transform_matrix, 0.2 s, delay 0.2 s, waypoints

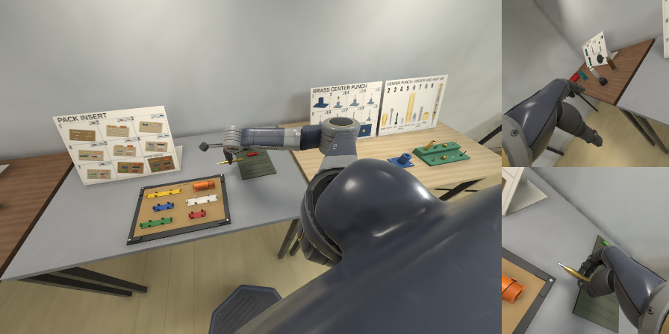R 560 -318 85, 0 0 -100, 90 -44 0, 8, tips 15 35 124, 24 58 125, 6 58 125, -10 42 56, -22 41 51. L 484 425 254, 33 18 -93, -82 -43 -37, 96, tips 15 12 123, 21 -106 124, 4 -106 125, -13 -107 122, -28 -104 102. Base. Head -40 48. Camera 94 -51 626, 51 -43 -74, -64 -77 0
right matrix: 0.442 0.897 0.000 0.560 0.897 -0.442 0.005 -0.318 0.004 -0.002 -1.000 0.085; gripper: 0.008; thumb: 0.015 0.035 0.124; index: 0.024 0.058 0.125; middle: 0.006 0.058 0.125; ring: -0.010 0.042 0.056; little: -0.022 0.041 0.051
left matrix: 0.469 -0.820 0.327 0.484 -0.883 -0.434 0.178 0.425 -0.004 -0.373 -0.928 0.254; gripper: 0.096; thumb: 0.015 0.012 0.123; index: 0.021 -0.106 0.124; middle: 0.004 -0.106 0.125; ring: -0.013 -0.107 0.122; little: -0.028 -0.104 0.102
base: 0.000 0.000 0.000
head: -0.697 0.837

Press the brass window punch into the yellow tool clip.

right matrix: 0.445 0.895 0.003 0.583 0.895 -0.445 0.002 -0.225 0.003 0.002 -1.000 0.086; gripper: 0.000; thumb: 0.017 0.058 0.114; index: 0.022 0.045 0.121; middle: 0.006 0.046 0.120; ring: -0.010 0.043 0.056; little: -0.022 0.042 0.050
left matrix: 0.464 -0.823 0.328 0.484 -0.886 -0.431 0.172 0.426 0.000 -0.370 -0.929 0.254
